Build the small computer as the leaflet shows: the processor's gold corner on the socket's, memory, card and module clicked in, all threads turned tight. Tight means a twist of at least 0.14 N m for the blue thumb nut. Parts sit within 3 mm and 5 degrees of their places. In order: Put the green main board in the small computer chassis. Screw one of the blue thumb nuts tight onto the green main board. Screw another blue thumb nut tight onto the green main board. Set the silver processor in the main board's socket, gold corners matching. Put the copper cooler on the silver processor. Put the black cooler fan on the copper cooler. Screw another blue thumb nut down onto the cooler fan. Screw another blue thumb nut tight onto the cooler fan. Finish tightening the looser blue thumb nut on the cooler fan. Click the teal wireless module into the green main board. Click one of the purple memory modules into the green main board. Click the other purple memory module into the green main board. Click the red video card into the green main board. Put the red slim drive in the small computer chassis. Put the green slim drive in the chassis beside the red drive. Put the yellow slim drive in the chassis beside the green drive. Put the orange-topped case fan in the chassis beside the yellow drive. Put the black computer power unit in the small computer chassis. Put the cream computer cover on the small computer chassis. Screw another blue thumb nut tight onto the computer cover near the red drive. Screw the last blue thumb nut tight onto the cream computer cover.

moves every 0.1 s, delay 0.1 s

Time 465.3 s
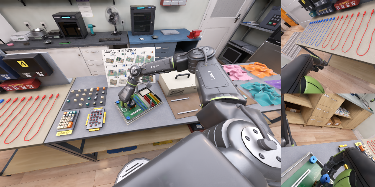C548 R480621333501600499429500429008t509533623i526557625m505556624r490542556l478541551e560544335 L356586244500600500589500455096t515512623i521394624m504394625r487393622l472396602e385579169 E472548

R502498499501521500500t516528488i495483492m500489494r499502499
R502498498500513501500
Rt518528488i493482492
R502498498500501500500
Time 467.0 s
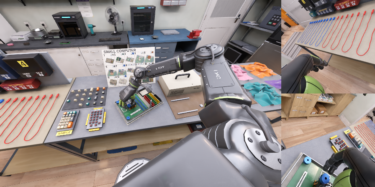C548 R480621333500600500416500445028t515525625i524568626m506568625r490541563l478539557e564542334 L356586244500600500589500455096t515512623i521394624m504394625r487393622l472396602e385579169 E472548

R502487500r500500502
R505476502500498500500r500500502
R517475508500493500500r500500502l501500501
R529481515500488500500r500499501l501500501
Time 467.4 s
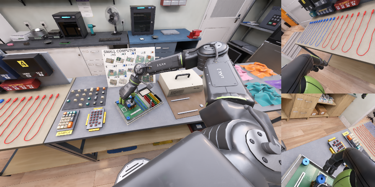C548 R483613335501600500419500441027t515525625i524568625m506568625r490541565l478539559e568539333 L356586244501600500589500455096t515512623i521394624m504394625r487393622l472396602e385579169 E472548

R536485519500485500500e514500495
R539488520500484500500e512498495
R539491519500484500500
R540492518500483499500
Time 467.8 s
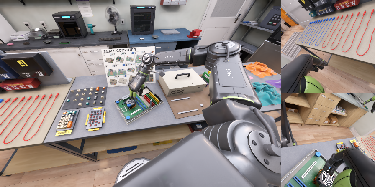C548 R499607344500600500435500424027t515525625i524568625m506568625r490540566l479539559e574538330 L356585244500600500589500455096t515512623i521394624m504394625r487393622l472396602e384578169 E472548

R540495517500484499500
R539497516500485499500
R531498512500488499500
R521499508500492499500
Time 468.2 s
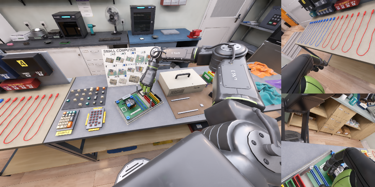C548 R514605350500600500453500412027t515525625i524568625m506568625r490540566l479539559e578540329 L356585244500600500589500455096t515512623i521394624m504394625r487393622l472396602e384578169 E472548

R511500504500495500500
R504499501
R501499499500500499500
hold
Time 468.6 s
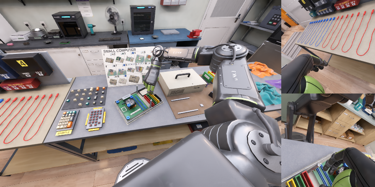C548 R517605352500600500457500410027t515525625i524568625m506568625r490540566l479539559e578540329 L356585244500600500589500455096t515512623i521394624m504394625r487393622l472396602e384578169 E472548

hold
hold
hold
B499498499
B498492498
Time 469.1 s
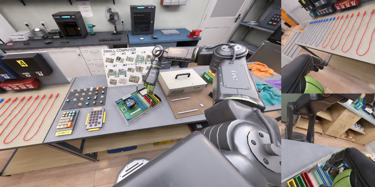C548 R517605352501600500457500410027t515525625i524568625m506568625r490540566l479539559e578540329 L356585244501600500589499455096t515512623i521394624m504394625r487393622l472396602e385578169 E472548

B496482495
B493473493
B490464490
B488457488
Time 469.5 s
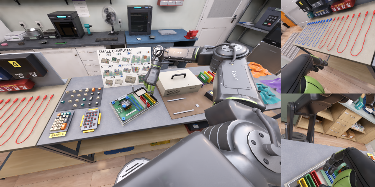C548 R518605352501600500457500410027t515525625i524568625m506568625r490540566l479539559e580540329 L357585244501600500589499455096t515512623i521394624m504394625r487393622l472396602e386578169 E472548

B487451486
B485445485
B484442484
B483440483
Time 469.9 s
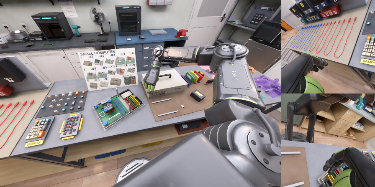C548 R518606352501600500457500410027t515525625i524568625m506568625r490540566l479539559e578540329 L356585244500600500589500455096t515512623i521394624m504394625r487393622l472396602e385578169 E472548

B483438483
B483438483
B483439483
B484444484
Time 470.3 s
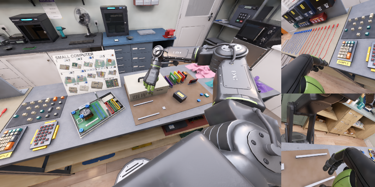C548 R517606351501600500457500410027t515525625i524568625m506568625r490540566l479539559e577540329 L356585243500600500589500455096t515512623i521394624m504394625r487393622l472396602e384579168 E472548

B485448485
B487454487
B490461489
B492468491
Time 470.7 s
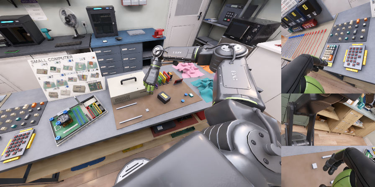C548 R517606352500600500457500410027t515525625i524568625m506568625r490540566l479539559e576540329 L356584244500600500589500455096t515512623i521394624m504394625r487393622l472396602e383578169 E472548

B494476494
B496486496
hold
hold
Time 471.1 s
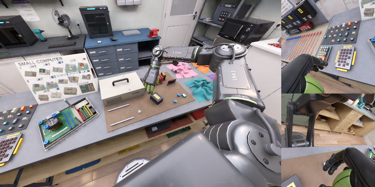C548 R516606351500600499457500410027t515525625i524568625m506568625r490540566l479539559e576540329 L355584243500600500589500455096t515512623i521394624m504394625r487393622l472396602e383579168 E472548

hold
hold
hold
hold
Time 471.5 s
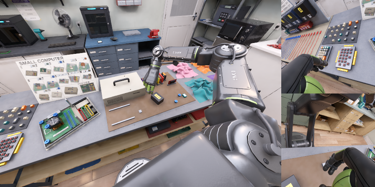C548 R517605352501600500457500410027t515525625i524568625m506568625r490540566l479539559e578540329 L356585244501600500589499455096t515512623i521394624m504394625r487393622l472396602e385578169 E472548

hold
hold
hold
hold
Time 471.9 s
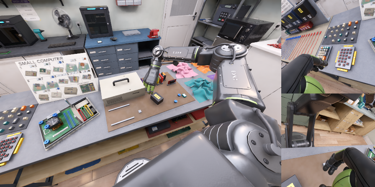C548 R517605352501600500457500410027t515525625i524568625m506568625r490540566l479539559e578540329 L356585244500600500589500455096t515512623i521394624m504394625r487393622l472396602e384578169 E472548

Rt500496501i499506502m500496497
Rt500484502i497519502m499483484
Rt501472501i495529500m499477467
Rt501469497i494527497m500482457
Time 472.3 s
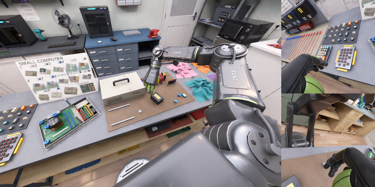C548 R517606352501600500457500410044t515510627i521587628m505550607r490540566l479539559e578540329 L356585244500600500589500455096t515512623i521394624m504394625r487393622l472396602e384578169 E472548

Rt500478496i494519496m501493471
Rm501500484
Rt500496499m501501494
hold
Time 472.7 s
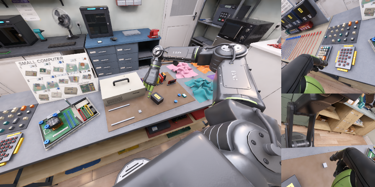C548 R517606352501600500457500410071t515488623i515606624m506544576r490540566l479539559e578540329 L356585244500600500589500455096t515512623i521394624m504394625r487393622l472396602e384578169 E472548

R504500500500499500500t500507501i500494502
R518503503500494500500t500511502i500489502
R532507506500488500500t500513501i500489501
R542510508500484500500t500512500i500489500
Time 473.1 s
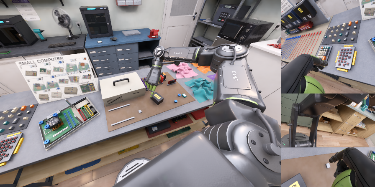C548 R525607353501600500466500406056t515498625i515595626m507544575r490540566l479539559e580541328 L356585244500600500589500455096t515512623i521394624m504394625r487393622l472396602e384578169 E472548

R546511509500482500500t500510500i500490500
R548511509500482500500t500510500i500488500
R548511509500482500500t500512500i500489500
R548511509500481499500t500501500i500500499
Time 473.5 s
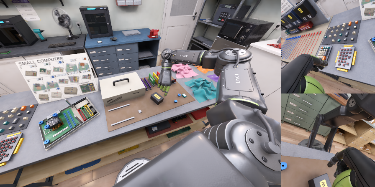C548 R545613357500600499493499400035t515512625i515581626m507544575r490540566l479539559e584544326 L356585244500600500589500455096t515512623i521394624m504394625r487393622l472396602e384579169 E472548

R547511509500481499500t500509499i500492499m500500498r500500499l500500499e505501497
R548511510500481500500t500502500i500496500m499500500r500500501l500500501
R547510510500482500500t500503500r500500501l500500501
R547512509501482499500t501506499i501493499m500499500r501500500l501500500
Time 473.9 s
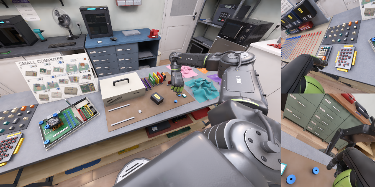C548 R566618362499600499521499402028t515517625i515576625m506544574r490540566l479539560e587545324 L356585244500600500589500455096t515512623i521394624m504394625r487393622l472396602e384579169 E472548

R543514508501484499500t501516497i502483497m500500497r500500497l501500497
R530517506501490499500t500499500i500501500m501500500r500500499l501500500
R515518504t499494501m500500501r500500501l500500501
R505511502
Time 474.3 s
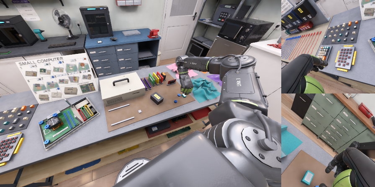C548 R579625365500600499536499407022t515521624i516573625m507543573r490540565l479539559e588548324 L356585244500600500589500455096t515512623i521394624m504394625r487393622l472396602e384579169 E472548

hold
R500499499500500500500
R500498499
hold
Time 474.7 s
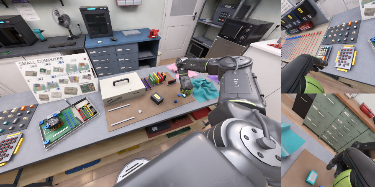C548 R580626365500600499536499407027t515517625i515576625m506543574r490540566l479539560e588549324 L356585244500600500589500455096t515512623i521394624m504394625r487393622l472396602e384579169 E472548

hold
hold
R499499499
R499499499
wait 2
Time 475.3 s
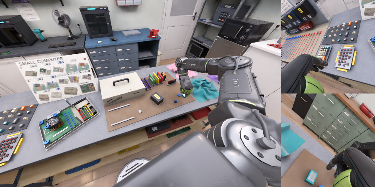C548 R579626365500600499536499407027t515517625i515576625m506543574r490540566l479539560e587549324 L356585244500600500589500455096t515512623i521394624m504394625r487393622l472396602e384579169 E472548

R509509503500499500500
R517518506
R513518504
R505514501501500500500
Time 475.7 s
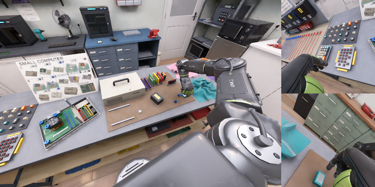C548 R584632367500600499537499407027t515517625i515576625m506543574r490540566l479539560e585552326 L356585244500600500589500455096t515512623i521394624m504394625r487393622l472396602e384579169 E472548

R501507499
hold
hold
hold
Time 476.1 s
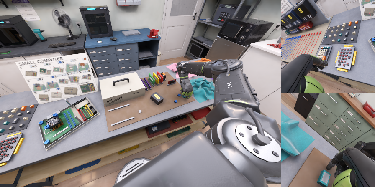C548 R584634367500600500537500407027t515517625i515576625m506543574r490540566l479539560e585553326 L356585244500600500589500455096t515512623i521394624m504394625r487393622l472396602e384579169 E472548

Rt500506500i499496500
hold
Rt500506500i500496500
Rt500505500i500496500
Rt500505500i500496500
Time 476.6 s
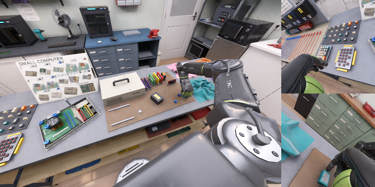C548 R584634367500600500537500407019t515523625i515572625m506543574r490540566l479539560e585553326 L356585244500600500589500455096t515512623i521394624m504394625r487393622l472396602e384579169 E472548

Rt500504500i500496500
Rt500505500i500496500
Rt500505499
Rt501516495i502484496m500500498r500500498l500500498
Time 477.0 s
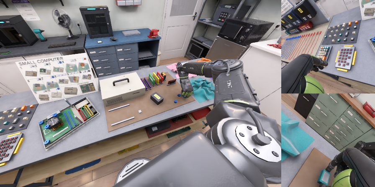C548 R584634367500600500537500407014t515527625i515569626m506543574r490540566l479539560e585553326 L356585244500600500589500455096t515512623i521394624m504394625r487393622l472396602e384579169 E472548

Rt503527490i504474491m500500497r500500497
Rt503529488i505470488m500500497l501500497
Rt503529489i505469488m500500497r500500497
Rm500500497r500500497l501501497
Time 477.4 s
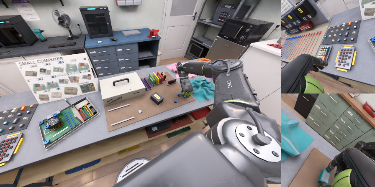C548 R584634367500600500537500407011t515530624i516568625m506543570r490540563l479539557e585553326 L356585244500600500589500455096t515512623i521394624m504394625r487393622l472396602e384579169 E472548

Rm500500497r500500497
Rt504529488m500500497r500500497l500500498
Rt506529488m500500497r500500497l500500498
R501495499
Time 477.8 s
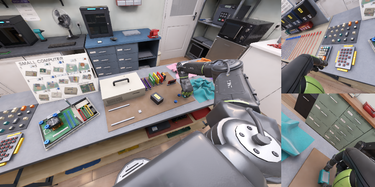C548 R584634367500600500537499407010t512530624i520568626m506543566r491540559l479540554e585553326 L356585244500600500589500455096t515512623i521394624m504394625r487393622l472396602e384579169 E472548

R501491499t508529488m500500497r499501498l500501498
R500486499
R496481498
R483477495t508529488i500469487m500501499r500501499l500501499
